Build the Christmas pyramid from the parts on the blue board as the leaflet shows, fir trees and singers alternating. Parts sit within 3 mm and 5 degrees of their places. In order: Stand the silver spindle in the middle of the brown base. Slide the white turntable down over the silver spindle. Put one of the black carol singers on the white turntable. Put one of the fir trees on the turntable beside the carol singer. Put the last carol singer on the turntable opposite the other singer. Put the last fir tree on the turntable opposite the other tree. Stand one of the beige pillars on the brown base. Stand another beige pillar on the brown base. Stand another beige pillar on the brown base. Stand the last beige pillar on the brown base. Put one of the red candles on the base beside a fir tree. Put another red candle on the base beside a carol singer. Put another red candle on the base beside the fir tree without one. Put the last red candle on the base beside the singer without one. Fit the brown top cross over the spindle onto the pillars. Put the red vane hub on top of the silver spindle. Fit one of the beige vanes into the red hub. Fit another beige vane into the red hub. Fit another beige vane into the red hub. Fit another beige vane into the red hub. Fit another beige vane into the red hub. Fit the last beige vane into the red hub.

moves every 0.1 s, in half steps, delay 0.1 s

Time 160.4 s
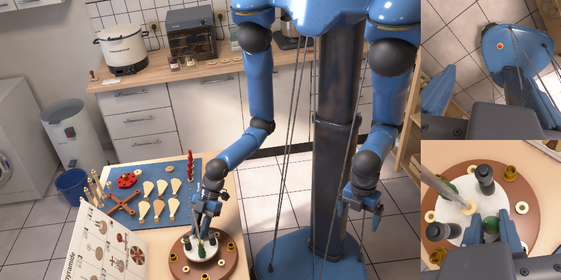C535 R454737439461577449418497557024e523695535 L582727431500600500424500565094e625685497

hold
hold
R500500500500500500511
hold
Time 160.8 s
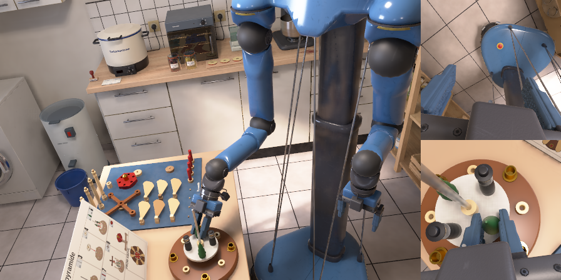C535 R454737439461577449418497557024e522695535 L582727431500600500424500565094e625685497

hold
hold
hold
hold
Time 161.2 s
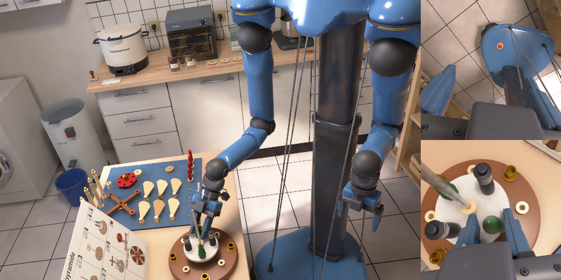C535 R454737439461577449418497557035e523695535 L582727431500600500424500565094e625685497

hold
hold
hold
R506488507
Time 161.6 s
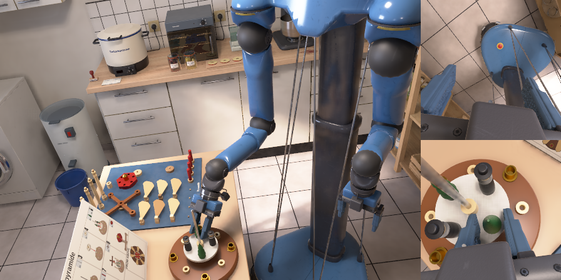C535 R454737439461577449418497557035e523695535 L582727431500600500424500565094e625685497

R512474517
R518466523
R521462527
R524456530
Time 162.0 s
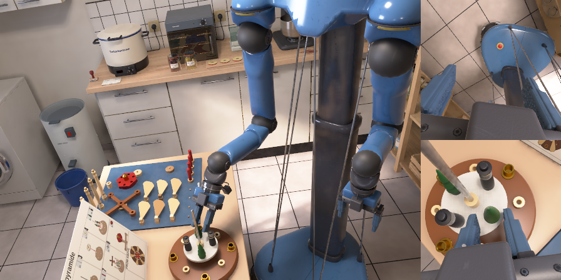C535 R457731443461577449418497557035e525695538 L582727431500600500424500565094e625685497

R523452532
R513456530500502500500
R496464529501504498500
R464478527502506496500
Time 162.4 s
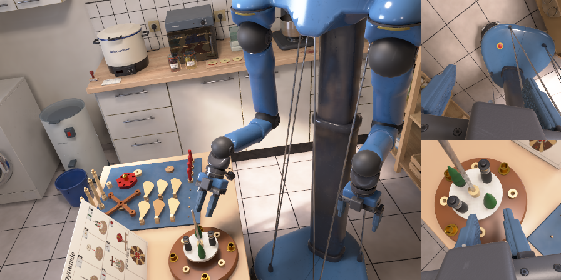C535 R461721450461577449419497558035e528694543 L582727431500600500424500565094e625685497

R433488527504506495500
R414492529504508495500
R406492532504510495500
R404490533504512495500
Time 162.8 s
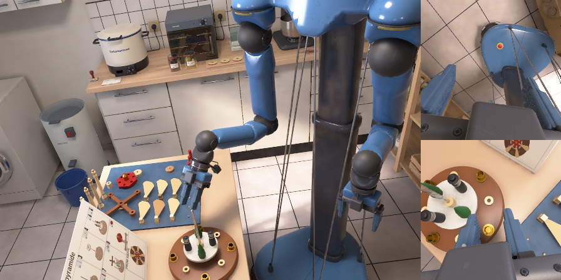C535 R445718457461579453422498562035e526695537 L582727431500600500424500565094e625685497

R404490533504512495500
R403490535504512495500
R405488536505512494500
R406490534505510494500
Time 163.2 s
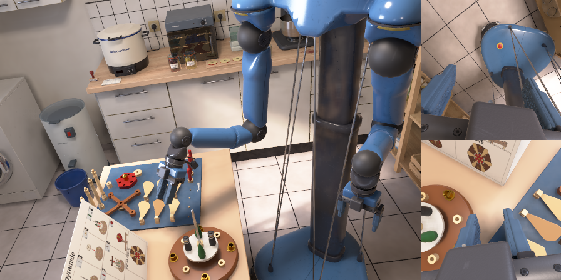C535 R424716464461582459427500569035e513695527 L582727431500600500424500565094e625685497

R404490533504510495500
R404490533504512495500
R406488534504512495500
R406488534504512495500
